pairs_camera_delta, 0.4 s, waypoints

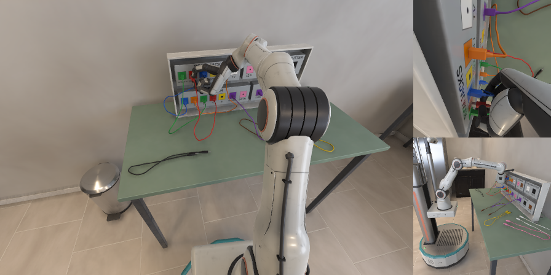R -69 -267 779, -95 -17 25, 3 79 62, 0, tips 21 52 155, 26 79 158, 9 64 89, -14 61 80, -31 59 72. Base. Camera 583, 0 -72 -70

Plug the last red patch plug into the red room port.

position x=+3 y=-4 z=-2 rotation rx=-0.1 ry=-0.1 rz=+0.0 thumb thumb_x=+5 thumb_y=+16 thumb_z=-8 index index_x=+3 index_y=-17 index_z=-10 middle middle_x=+0 middle_y=+1 middle_z=-3 ring ring_x=-1 ring_y=+1 ring_z=-3 little little_x=+0 little_y=+1 little_z=-1 | base forward=+0 left=+0 turn_left=+0.0
